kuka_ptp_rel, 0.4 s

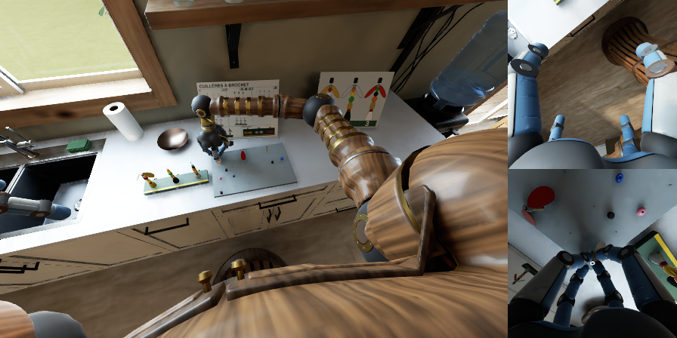R joints 24 74 -93 93 74 -88 -14, 672 -3 60, 0 0 -100, 10 99 0, 6, tips 0 -12 179, 23 0 178, 0 13 181, -23 0 179. L joints 100 102 -38 144 -39 107 -24, 265 360 484, 0 0 -100, 15 -99 0, 195, tips 0 110 179, 110 0 179, 0 -110 179, -110 0 179. Torso joints 428. Base. Camera 102 -19 749, 52 -17 -84, -30 -95 0

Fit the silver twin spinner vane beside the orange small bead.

R: PTP_REL {A1 0.04, A2 0.98, A3 1.33, A4 0.85, A5 1.04, A6 -1.43, A7 0.39}
R: GRIP(0.0)
R: SET_middle({middle_x 0.3, middle_y -1.6, middle_z -0.7})
